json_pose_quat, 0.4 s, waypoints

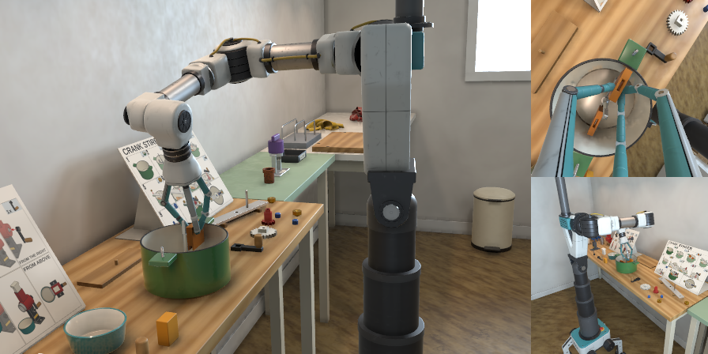R 455 -32 114, 1 -34 -94, -100 3 -2, 9, tips 0 -16 199, 5 7 197, -5 7 197. Base. Camera -14 1135 542, 24 -94 -24, -97 -23 -4
{"arm": {"position": [0.455, -0.032, 0.114], "rotation": [0.116, 0.685, -0.707, 0.130], "gripper": 0.009, "thumb": [0.000, -0.016, 0.199], "index": [0.005, 0.007, 0.197], "middle": [-0.005, 0.007, 0.197]}, "base": [0.000, 0.000, 0.000]}

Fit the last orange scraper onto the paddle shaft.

{"arm": {"position": [0.455, -0.032, 0.109], "rotation": [0.114, 0.687, -0.705, 0.132], "gripper": 0.008, "thumb": [0.000, 0.005, 0.191], "index": [-0.012, -0.007, 0.188], "middle": [0.011, -0.007, 0.189]}}
